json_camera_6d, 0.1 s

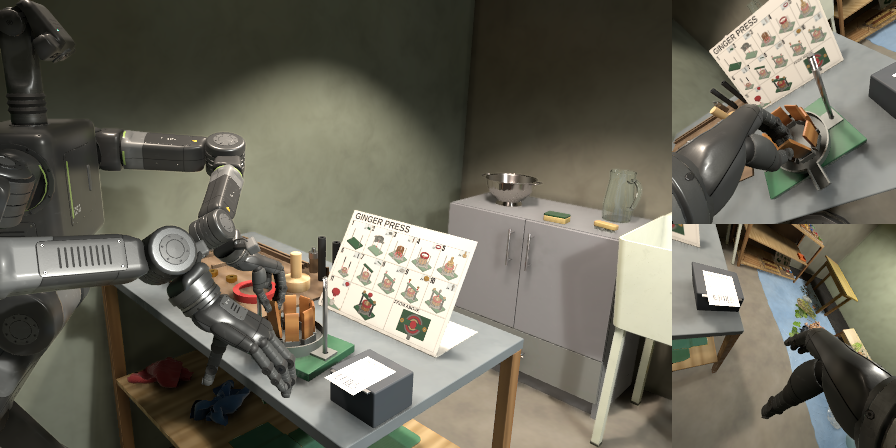R -130 228 799, -1 96 28, 100 2 -4, 96, tips 15 -12 123, 21 106 124, 4 106 125, -13 107 122, -28 104 102. L -140 177 1191, 12 97 23, -70 25 -67, 3, tips 14 -37 124, 23 -57 125, 5 -55 126, -10 -43 56, -22 -42 51. Base. Camera 1434, 1 -96 -28
{"right": {"position": [-0.130, 0.228, 0.799], "rotation": [0.042, -0.282, 0.959, 0.999, 0.023, -0.036], "gripper": 0.096, "thumb": [0.015, -0.012, 0.123], "index": [0.021, 0.106, 0.124], "middle": [0.004, 0.106, 0.125], "ring": [-0.013, 0.107, 0.122], "little": [-0.028, 0.104, 0.102]}, "left": {"position": [-0.140, 0.177, 1.191], "rotation": [0.708, 0.080, -0.702, -0.697, 0.245, -0.674], "gripper": 0.003, "thumb": [0.014, -0.037, 0.124], "index": [0.023, -0.057, 0.125], "middle": [0.005, -0.055, 0.126], "ring": [-0.010, -0.043, 0.056], "little": [-0.022, -0.042, 0.051]}, "base": [0.000, 0.000, 0.000]}

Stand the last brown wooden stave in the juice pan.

{"right": {"position": [-0.130, 0.228, 0.799], "rotation": [0.041, -0.281, 0.959, 0.999, 0.022, -0.037], "gripper": 0.096, "thumb": [0.015, -0.012, 0.123], "index": [0.021, 0.106, 0.124], "middle": [0.004, 0.106, 0.125], "ring": [-0.013, 0.107, 0.122], "little": [-0.028, 0.104, 0.102]}, "left": {"position": [-0.140, 0.180, 1.192], "rotation": [0.707, 0.079, -0.702, -0.696, 0.247, -0.674], "gripper": 0.000, "thumb": [0.015, -0.057, 0.116], "index": [0.022, -0.048, 0.121], "middle": [0.005, -0.043, 0.120], "ring": [-0.010, -0.042, 0.056], "little": [-0.021, -0.042, 0.051]}, "base": [0.000, 0.000, 0.000]}
